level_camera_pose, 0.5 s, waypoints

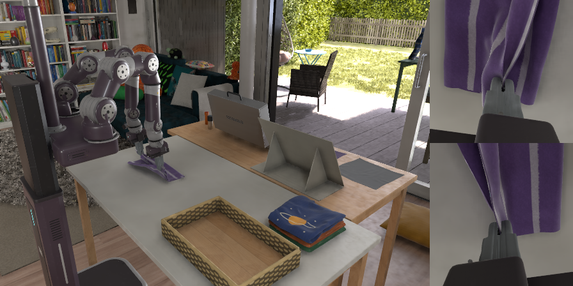R -261 734 1495, 6 99 10, 77 -11 62, 3. L -388 734 1669, 10 99 5, -77 11 -63, 2. Base. Camera 1602, 0 38 93, 100 0 0
R435684624506599510577489562003 L403683667510599505423511437002 B500500500

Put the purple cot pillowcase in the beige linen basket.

R438679626505600507577491563000 L406679670508600504423508437001
